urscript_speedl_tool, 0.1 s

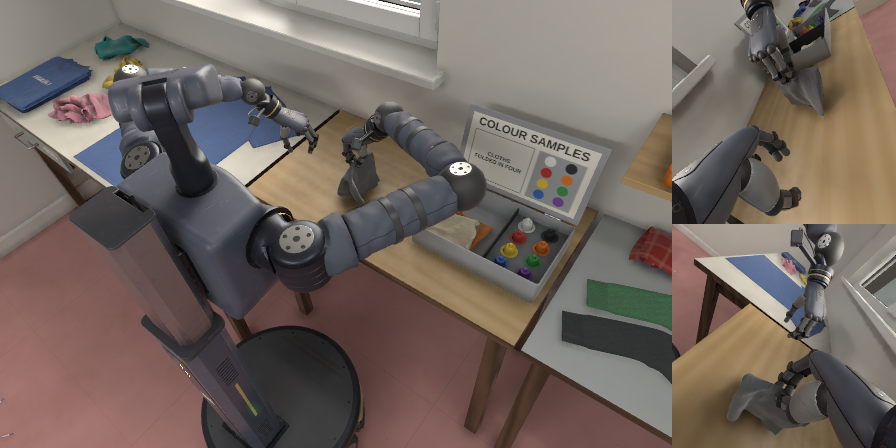R -40 877 1000, -2 100 2, -74 -3 67, 0, tips 17 44 122, 24 59 125, 6 57 124, -10 43 56, -22 42 51. L -211 904 1120, 0 100 -1, -100 0 8, 46, tips 15 -16 124, 24 -77 125, 6 -77 125, -10 -41 65, -21 -39 59. Base. Camera 1006, -8 75 66, 99 11 0

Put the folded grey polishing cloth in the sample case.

speedl(in_tool([-0.024, -0.032, -0.039, -0.04, -0.02, -0.04]), a=5) # right
rq_move(255) # right
set_thumb([0.000, 0.000, 0.000]) # right
set_index([0.000, 0.000, 0.000]) # right
set_middle([0.000, 0.000, 0.000]) # right
set_ring([0.000, 0.000, 0.000]) # right
set_little([0.000, 0.000, 0.000]) # right
speedl(in_tool([0.000, 0.000, 0.000, 0.00, 0.00, 0.00]), a=5) # left
rq_move(133) # left
set_thumb([0.000, 0.000, 0.000]) # left
set_index([0.000, 0.000, 0.000]) # left
set_middle([0.000, 0.000, 0.000]) # left
set_ring([0.000, 0.000, 0.000]) # left
set_little([0.000, 0.000, 0.000]) # left
set_base([0.000, 0.000, 0.00])
